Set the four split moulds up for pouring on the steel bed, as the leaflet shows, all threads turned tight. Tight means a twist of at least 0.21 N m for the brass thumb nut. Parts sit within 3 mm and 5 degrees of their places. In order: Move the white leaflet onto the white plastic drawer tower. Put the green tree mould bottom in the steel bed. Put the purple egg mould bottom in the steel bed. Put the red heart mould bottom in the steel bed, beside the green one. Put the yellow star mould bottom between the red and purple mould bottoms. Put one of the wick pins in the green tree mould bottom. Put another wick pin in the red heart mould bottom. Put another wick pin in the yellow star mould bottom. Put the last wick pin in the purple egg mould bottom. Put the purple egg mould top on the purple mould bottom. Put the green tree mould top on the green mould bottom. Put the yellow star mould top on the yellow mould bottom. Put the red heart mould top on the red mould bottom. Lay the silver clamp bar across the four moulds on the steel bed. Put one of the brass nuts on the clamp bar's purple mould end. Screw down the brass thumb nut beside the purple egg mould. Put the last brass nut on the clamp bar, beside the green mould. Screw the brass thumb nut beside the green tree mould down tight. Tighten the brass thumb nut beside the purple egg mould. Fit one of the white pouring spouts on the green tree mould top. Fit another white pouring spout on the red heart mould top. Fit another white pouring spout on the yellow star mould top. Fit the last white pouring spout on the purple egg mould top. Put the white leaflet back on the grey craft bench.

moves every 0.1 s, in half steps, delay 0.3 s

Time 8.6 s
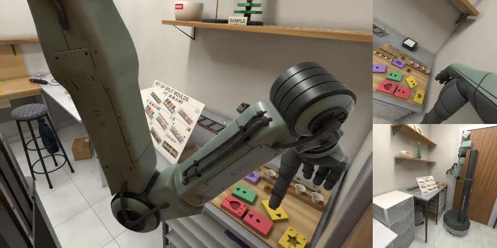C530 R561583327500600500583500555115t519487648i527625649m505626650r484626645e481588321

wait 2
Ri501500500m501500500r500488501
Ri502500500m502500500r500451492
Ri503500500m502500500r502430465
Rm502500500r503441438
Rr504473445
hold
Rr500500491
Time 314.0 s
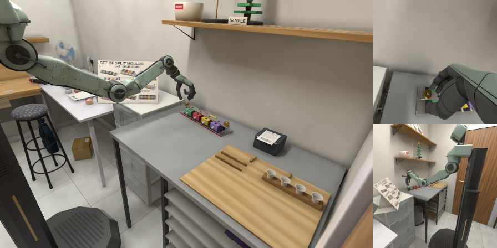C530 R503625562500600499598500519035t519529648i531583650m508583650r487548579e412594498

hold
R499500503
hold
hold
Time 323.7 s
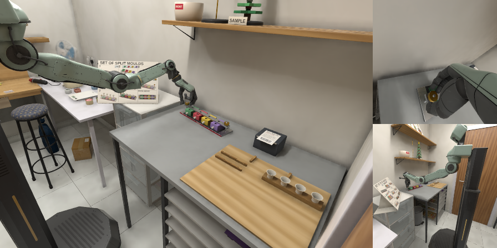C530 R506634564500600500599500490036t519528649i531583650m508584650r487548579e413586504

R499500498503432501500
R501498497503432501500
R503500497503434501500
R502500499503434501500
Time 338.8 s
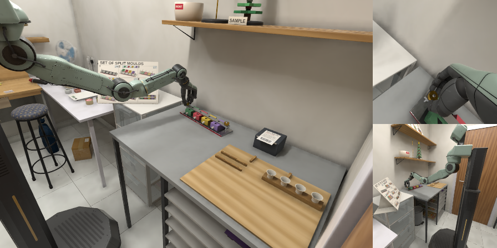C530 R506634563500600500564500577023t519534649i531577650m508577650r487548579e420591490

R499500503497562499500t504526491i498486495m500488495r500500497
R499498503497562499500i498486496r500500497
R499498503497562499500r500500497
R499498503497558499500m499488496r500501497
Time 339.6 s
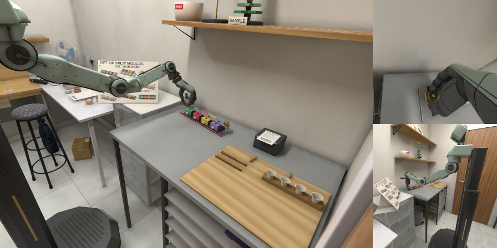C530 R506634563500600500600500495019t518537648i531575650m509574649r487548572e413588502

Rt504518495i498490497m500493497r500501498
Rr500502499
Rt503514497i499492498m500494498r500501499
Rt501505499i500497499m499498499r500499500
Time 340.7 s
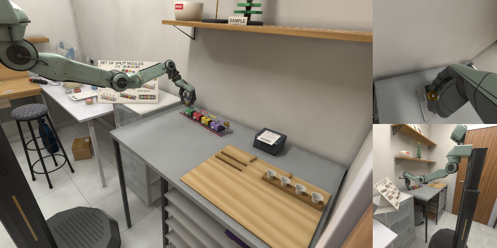C530 R506634563500600500598500482023t519534648i531577650m508575650r487550568e414583505

Rt501497501
Rr500499507
R500500500
R500500500500496500500i500499500r500500504
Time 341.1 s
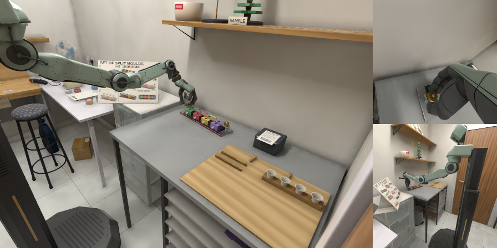C530 R506634563500600500598500482036t519528648i531584650m508584649r487549573e414583505

R500496500500476500500
R500496500500454500500
R499498498500440500500
R501498497503432501500
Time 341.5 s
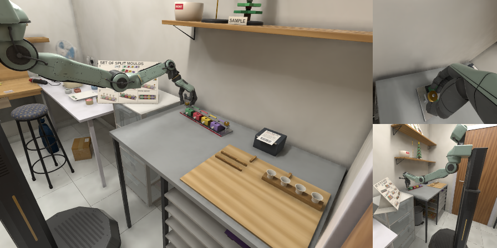C530 R506634563500600499599500485036t519528649i531584650m508584650r487548579e414583505

R502500499503432501500m501500500
R502500499502432499500
R500498500503432501500
R500500500501434502500
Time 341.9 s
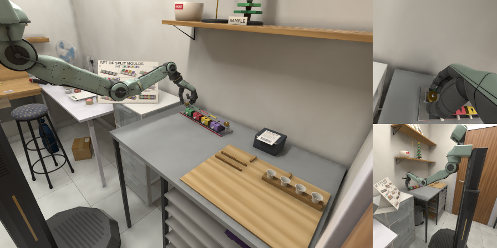C530 R506633563500600499595500531036t519528649i531583650m508584650r487549580e414593498

R502500499501434502500
R502498499503438501500
R499498498503446501500
R499500498503460501500
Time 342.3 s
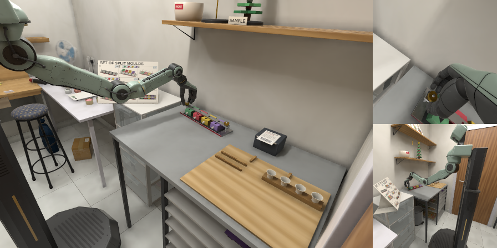C530 R506634563500600499568501573036t520528649i531583650m509584650r487549580e418593491

R500500500503476501500
R500502500501490502500
R500504500
R500502500
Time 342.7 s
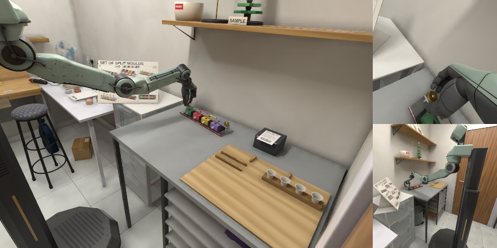C530 R506634563501600500538500593036t520528649i531583650m509584650r487549580e425584489

R500500500500500500500
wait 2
Rt500504500i500498500m500497500
Rt500506500i500495500m500495500
R500500500500502500500t500506500
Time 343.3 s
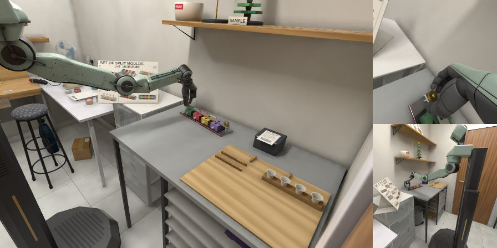C530 R506634563500600500535500594036t520528649i531583650m509584650r487549580e427582489

R500500500500506500500t500505500i500495500m500495500
R498500501500516500500t500500499i500495500m500495500
R498500501500528500500i500495500m500495500
R498502501500544500500t500503499i500499500m499500500
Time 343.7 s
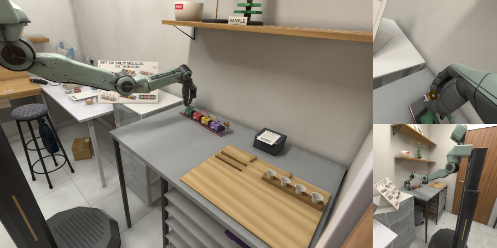C530 R506634563500600500536500593026t520534649i531579650m509579650r487549580e427582489

R499502498500556500500t501513498i499496499m499495498r500500498
R499500498499560498500t502523494i498492497m499490496r500500496
R500500500497560499500t503527491i498487495m499486494
R501500502497562499500r500500496
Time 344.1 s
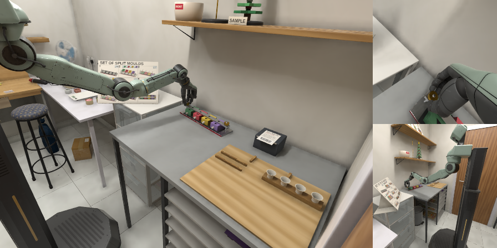C530 R506634563499600500559500580023t519534648i531575650m508577650r487549580e422589489

R502500499499562498500t503526491i498486495m500486494r500500497
R502498499499562498500r500500497
R502498499498562501500r500501497
R502500499498562501500
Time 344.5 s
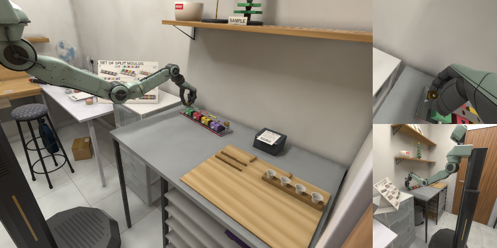C530 R506634563499600500589500545018t519538648i531575649m507576649r487549575e416595493

R500498500499558498500r500501497
R500498500499544498500
R502498499499528498500m499488495r500501497
hold
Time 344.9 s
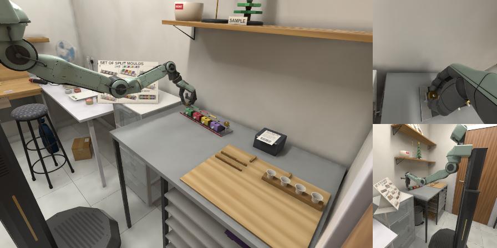C530 R506634563499600500600501500018t519537648i531574649m508575649r487550571e413590500

hold
R501498497498500501500t503527490m500488495r500501499
hold
R501498497500500500500
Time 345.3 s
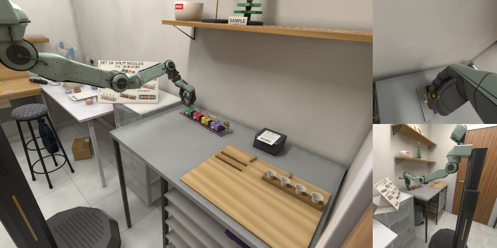C530 R506634564500600500598500482018t519537648i531574649m507575649r487551568e413584505

R500498500
hold
hold
hold
R500500500
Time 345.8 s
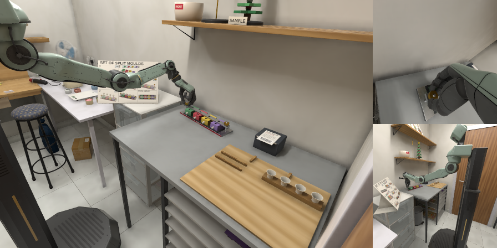C530 R506634564500600500598500481018t519538648i531574649m507575649r487552567e414583505

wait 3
Rt503525491i497487496m500488495
Rt501512497i499494498m500494498
R501498497t500499500i501500500m500499500
Ri500501500m500501500
hold
Rt500500499i499501500m500501500
Ri500501500m500502500
Rt500495500i500505500m500506500r500499501
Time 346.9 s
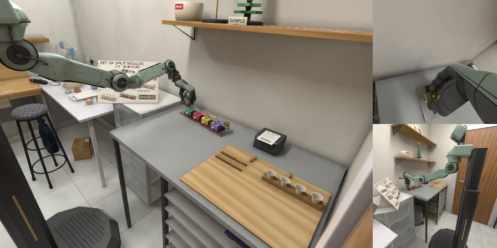C530 R506634563500600500598500482022t519535649i532576650m507577650r487552567e414583505

Rt500493501i500508500m500507500r500498506
Rm500505500
R500500500t500497500i500503500r500499507
Rm501500500r500499506
Ri499499500r500499505
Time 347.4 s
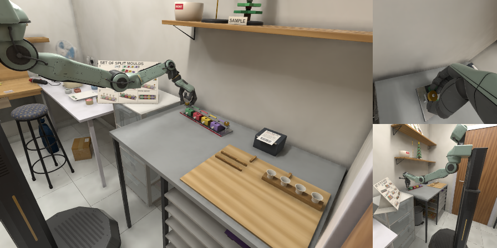C530 R506634563500600500598500482034t519530649i531583650m507583650r487550571e414583505

Rr500499503
Rr500500502
R500496500500484500500
R500494500500462500500
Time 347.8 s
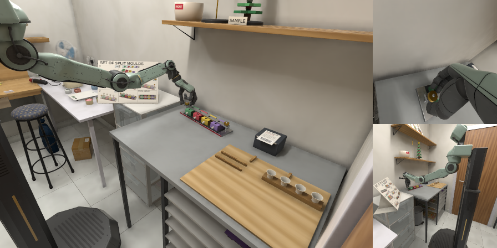C530 R506634563500600500598500482036t519528648i531584650m508584650r487548578e414583505

R499496498500444500500
R501498497500436500500
R501500497501432502500
R500500500503432501500
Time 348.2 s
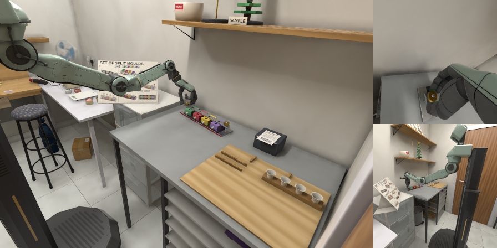C530 R506633563500600499600500501036t519528648i530584650m508584650r487549580e413588503

R500500500503432501500
R502500499503434501500
R502500499503434501500
R502498499503436501500
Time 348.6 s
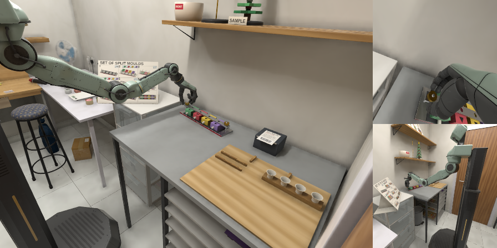C530 R506633563500600499587500550036t519528648i530584650m508584650r487549580e415595494

R500498500501442502500
R500498500501454502500
R500500500503470501500
R499502498503484501500
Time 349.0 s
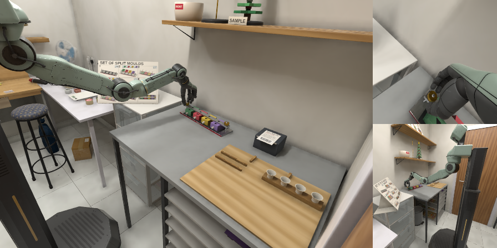C530 R506633563501600499553500585036t519528648i530584650m508584650r487549580e422590490

R499504498
R500504500
hold
hold
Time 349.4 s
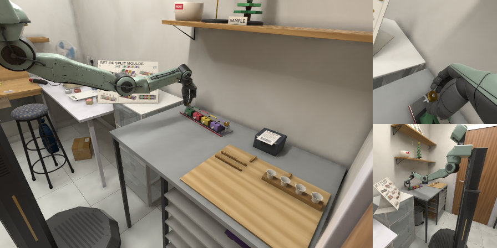C530 R506634563500600500535500594036t519528648i530584650m508584650r487549580e427582489

hold
Rt500502500i500497500m500497500
R498498501500502500500t500504500i500496500m500495500
Ri500496500m500495500
R499500503500506500500t500504500i500495500m500495500
R500500500500516500500t500503500i500496500m500495500
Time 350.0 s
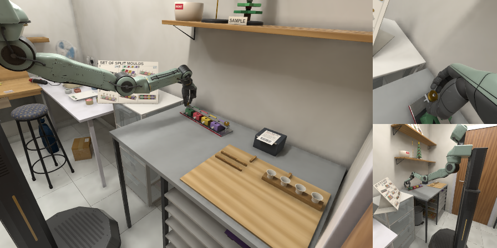C530 R506634563500600500535500594035t519528648i530583650m508583650r487549580e427582489

R500500500500528500500t500503500i500495500m500495500
R500500500498544501500t500504500i501500500m500499500
R499500498498556501500t501504499i500498499m500497498
R498500501499560498500t502514497i499493498m499492497r500500497
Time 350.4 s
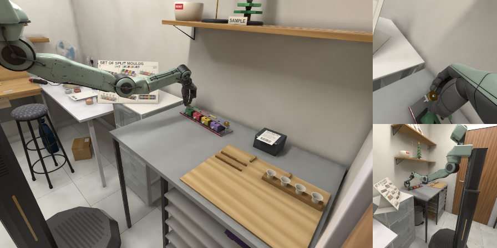C530 R506634563500600500541500591025t519533648i530577650m508577650r487549580e425585489

R498500501499562498500t504523492i498488496m499487494r500500496
R498500501499562498500t504526491i498487496m499486494
R498500501497562499500t504526491i498486496m499486494r500500497
R499500503498562501500r500500497
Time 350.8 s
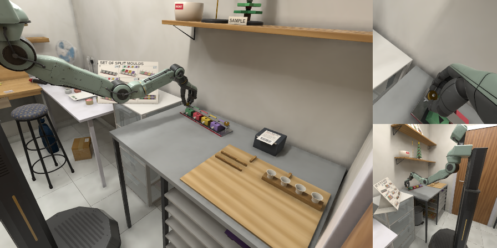C530 R506634563499600500572500569022t519535648i531576650m508576650r487549579e419593491

R499500503498562501500r500500497
R499500503497560499500m500487495r500500497
R499500503497558499500r500501497
R498498501497544499500
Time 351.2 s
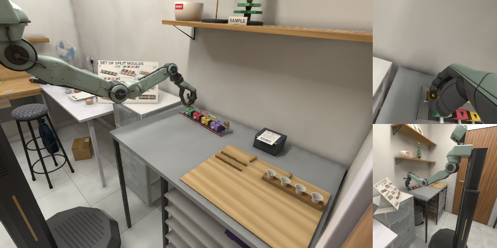C530 R506634563499600500596501528019t519536648i531575650m508574649r487549574e414594496

R499500503497528499500r500501497
R499500503500514500500
R498498501500504500500
Rr500502499
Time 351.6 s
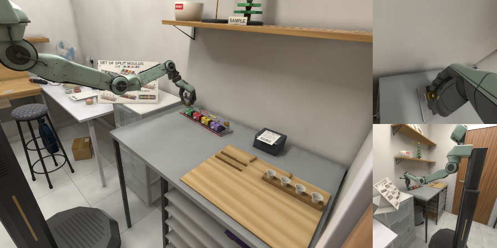C530 R506634563500600500599500488019t519536648i531575650m508574650r487549571e413586504

hold
Rt503520494i498489497m499490496r500501499
Rt501507499i499496499m500497499r500499500
R501500502t500499500i500501500m501500500r500498501
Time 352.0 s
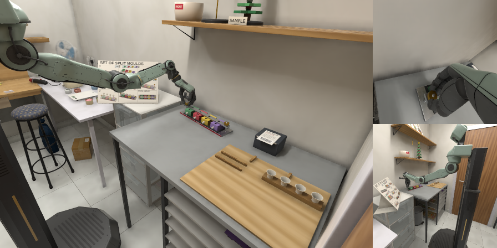C530 R506634563500600500598500482019t519536648i531575650m509574650r487551568e413584505

Rm500501500
Ri500501500
Rt500500499i500501500m500501500
Rt500498500i500503500m500503500
Rt501493500i500506500m500509499r500499503
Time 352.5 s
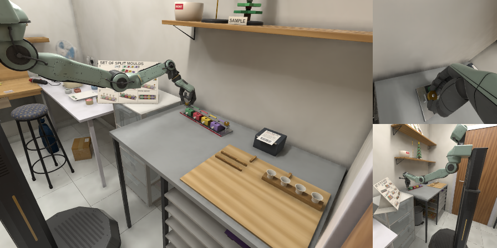C530 R506634563500600500598500482023t519534648i531577650m509576650r487550569e413583505

Rm500509499r500499507
Rt500496501m500505500
Rt500500501r500500507
R499498498t500501500m500499500
R499498498500496500500r500500503
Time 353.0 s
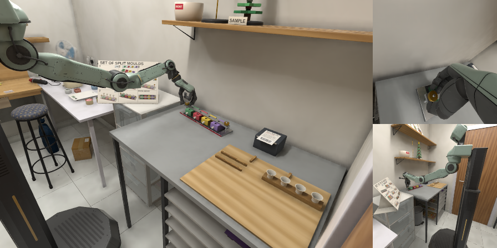C530 R506634564500600500598500482035t519528648i531582650m508584650r487549572e413583505

R500498500500476500500
R500496500500454500500r500500501
R499496498501440502500
R501498497501434502500
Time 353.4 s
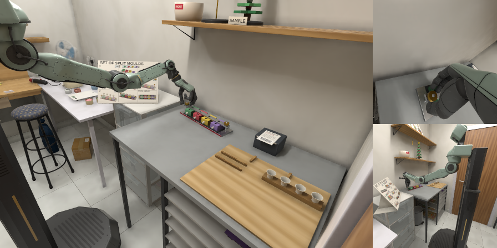C530 R506634563500600500599500483036t520528649i531583650m509584650r487549579e413584505

R502500499502432499500
R502500499502432499500
R500500500503432501500
R500500500501432502500
